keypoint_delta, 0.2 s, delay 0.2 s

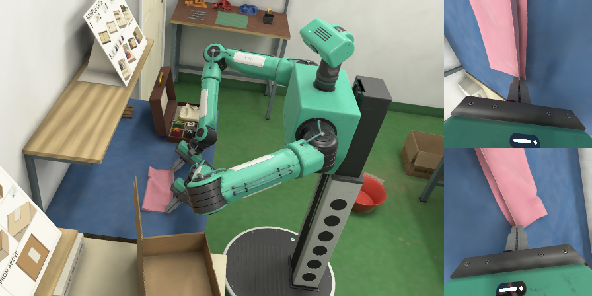R -53 1204 1391, -59 79 -17, -81 -56 18, 2. L -51 1206 1157, -59 78 -22, 81 55 -22, 2. Base. Camera 2007, 8 61 79, 99 -13 0

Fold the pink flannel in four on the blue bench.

R505496500512509498489493503 L505496500510507497488492503 B500500500
